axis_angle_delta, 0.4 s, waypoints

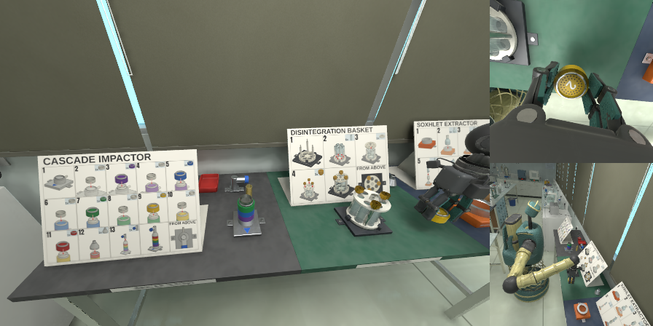R 570 -517 94, 1 0 -100, 5 -100 0, 53. Base. Camera 140 11 471, 85 12 -51, 14 -99 0

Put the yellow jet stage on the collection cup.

position: -7.4 11.4 6.1; rotation: 0.05 0.04 -1.00 13.1; gripper: 4.5
base: 0.0 0.0 0.0
